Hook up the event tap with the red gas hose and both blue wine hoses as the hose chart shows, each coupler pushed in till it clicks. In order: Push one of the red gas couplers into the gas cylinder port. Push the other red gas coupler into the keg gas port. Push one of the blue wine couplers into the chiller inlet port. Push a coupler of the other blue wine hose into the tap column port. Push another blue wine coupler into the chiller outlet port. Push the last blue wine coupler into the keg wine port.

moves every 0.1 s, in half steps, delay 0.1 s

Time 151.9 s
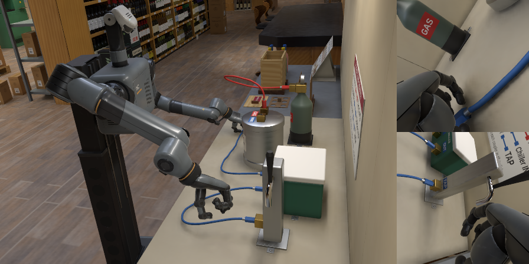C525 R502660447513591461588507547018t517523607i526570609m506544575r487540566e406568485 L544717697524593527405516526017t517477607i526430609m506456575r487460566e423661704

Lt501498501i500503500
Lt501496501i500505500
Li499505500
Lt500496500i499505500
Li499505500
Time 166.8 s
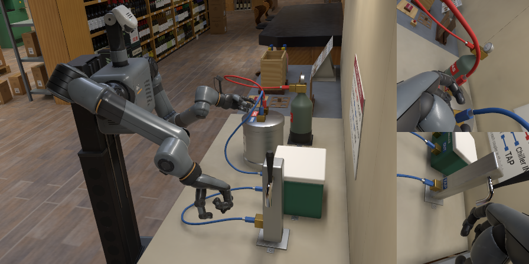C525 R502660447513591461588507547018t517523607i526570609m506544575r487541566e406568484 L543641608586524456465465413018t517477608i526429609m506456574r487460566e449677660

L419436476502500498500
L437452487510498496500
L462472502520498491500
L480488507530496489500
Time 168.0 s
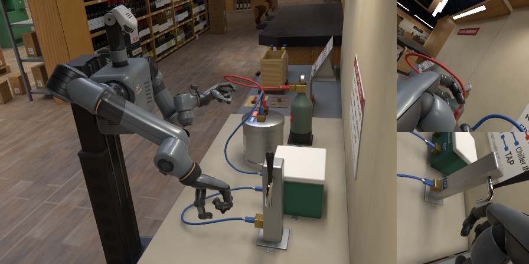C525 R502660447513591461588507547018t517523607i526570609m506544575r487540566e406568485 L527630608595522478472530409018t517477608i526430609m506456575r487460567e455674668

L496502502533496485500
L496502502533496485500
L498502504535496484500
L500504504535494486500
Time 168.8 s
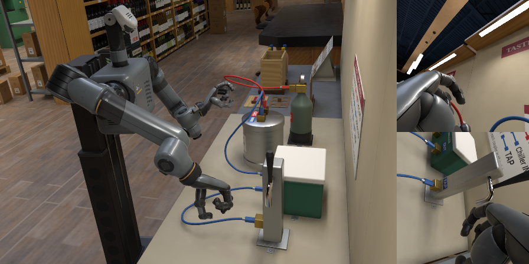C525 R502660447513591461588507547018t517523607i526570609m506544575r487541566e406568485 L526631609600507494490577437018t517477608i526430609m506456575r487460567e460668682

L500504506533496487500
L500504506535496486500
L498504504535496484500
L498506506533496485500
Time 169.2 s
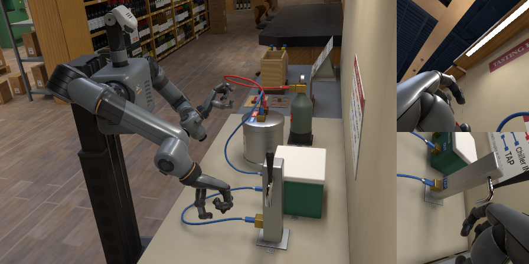C525 R502660447513591461588507547018t517523607i526570609m506544575r487540566e406568485 L526632611600499497500590457018t517477608i526430609m506456575r487460567e462664688

L498506508533496487500
L498506508535496486500
L498506508535494484500
L500508510535494484500e511466532
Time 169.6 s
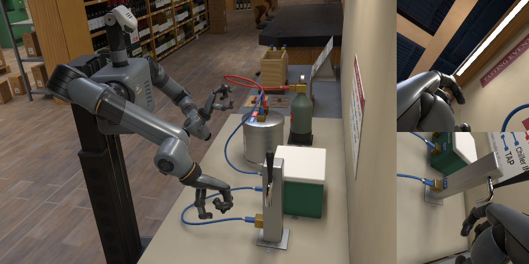C525 R502660447513591461588507547018t517523607i526570609m506544575r487541566e406568485 L525633612599487500513598486018t517477608i526430609m506456575r487460567e463657697

L501510512531496487500
L499512518514500493500
L499514522490502504500
L499512518474504511500
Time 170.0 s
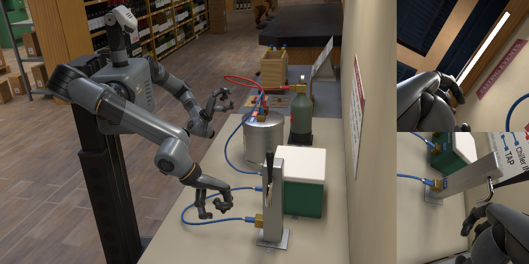C525 R502660447513591461588507547018t517523607i526570609m506544575r487540566e406568485 L525635616599483499517598496018t517477608i526430609m506456575r487460567e463653702

L498506510467504513500
L498504506465504516500
L498504506465504516500
L498504506465504516500
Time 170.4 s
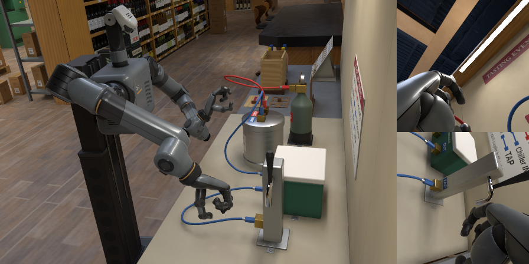C525 R502660447513591461588507547018t517523607i526570609m506544575r487540566e406568485 L525637618600493498506595470018t517477608i526430609m506456575r487460567e460658698

L500502506465504514500
L500502506465504514500
L500502504465504516500e489516482
L500502504465504516500
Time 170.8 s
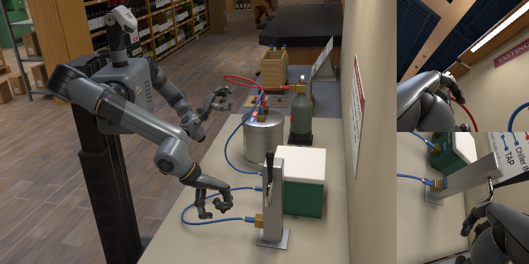C525 R502660447513591461588507547018t517523607i526570609m506544575r487541566e406568485 L525638619600502496496585448018t517477608i526430609m506456575r487460567e457662695

L498504504465504514500
L498504506467504513500
L500502504467506515500
L500502504465506516500
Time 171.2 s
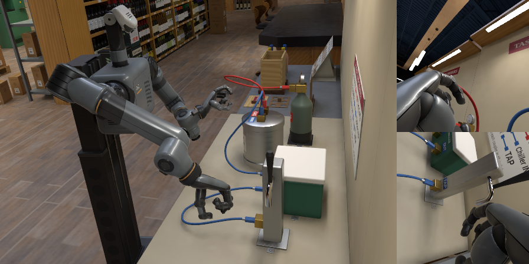C525 R502660447513591461588507547018t517523607i526570609m506544575r487540566e406568484 L525639620599511490485568428018t517477608i526430609m506456575r487460567e454665692

L500502504465504516500e487514485
L500504504467504515500
L500502506467504513500
L500502506465504514500
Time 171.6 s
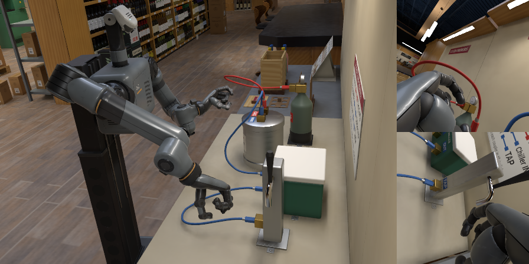C525 R502660447513591461588507547018t517523607i526570609m506544575r487540566e406568484 L525640620597519482475544414018t517477608i526430609m506456575r487460567e450668688

L500504504465504516500
L500504504465504516500
L500504504467504513500
L500504504467504513500e459520474
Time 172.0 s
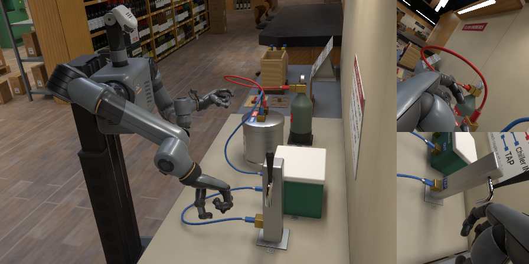C525 R502660447513591461588507547018t517523607i526570609m506544575r487540566e406568484 L525641621593523473469516406018t517477608i526430609m506456575r487460567e445671685

L500504504465504516500
L498504504465504516500
L500504502467506513500e465514476
L500506502471504513500e456516466
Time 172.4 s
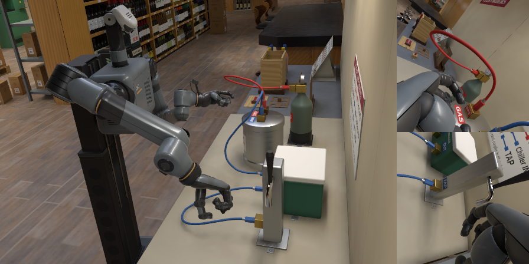C525 R502660447513591461588507547018t517523607i526570609m506544575r487540566e406568485 L525642621589525462465484408018t517477608i526430609m506456575r487460567e435676678

L500504504474504511500
L500502502480502507500e473508475
L500502502484502507500
Le485504483
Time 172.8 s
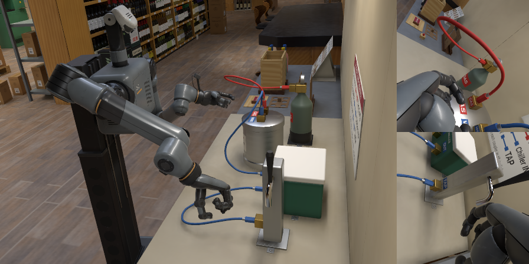C525 R502660447513591461588507547018t517523607i526570609m506544575r487540566e406568485 L525643622586524456465467413018t517477608i526430609m506456575r487460567e429678672

L500500500498500500500
hold
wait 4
L498500500
hold
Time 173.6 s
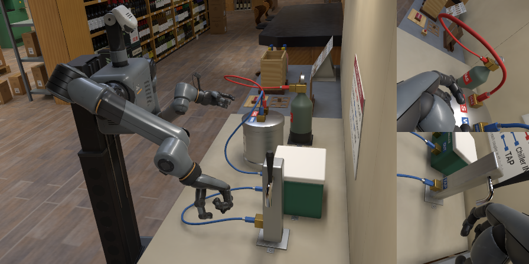C525 R502660447513591461588507547018t517523607i526570609m506544575r487540566e406568485 L525643622586524456465466413018t517477608i526430609m506456575r487460567e428678671

hold
hold
hold
hold
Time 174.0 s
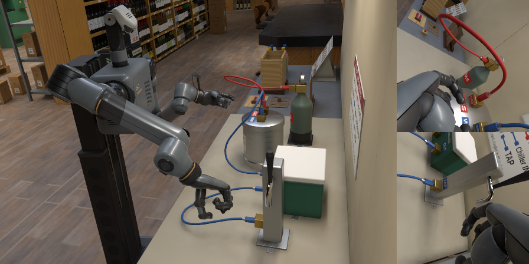C525 R502660447513591461588507547018t517523607i526570609m506544575r487540566e406568485 L525643622586524456465466413018t517477608i526430609m506456575r487460567e428678671

hold
hold
hold
hold
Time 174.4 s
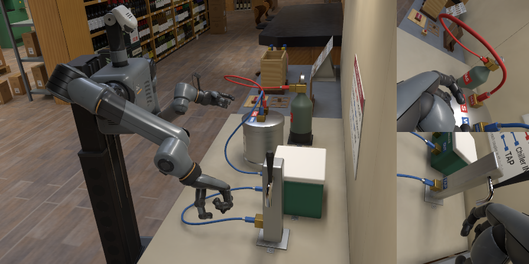C525 R502660447513591461588507547018t517523607i526570609m506544575r487540566e406568485 L525643622586524456465466413018t517477608i526430609m506456575r487460567e428678671

done
